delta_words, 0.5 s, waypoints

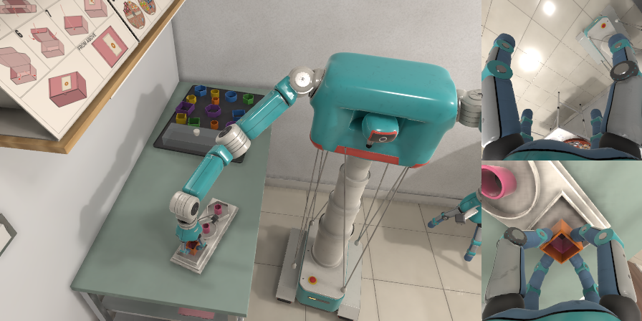R -158 1011 632, 0 100 0, -43 0 -90, 32, tips 0 -24 122, 23 0 122, 0 22 122, -22 0 122. L 559 706 483, 0 100 0, -96 0 29, 126, tips 0 73 123, 73 0 123, 0 -73 123, -73 0 123. Base. Camera 1929, 1 69 72, 100 -1 0

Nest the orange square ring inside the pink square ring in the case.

R down 13 tipleft 1 close 15t500509496i485501494m501489496r514501494 L right 0 tipaway 0
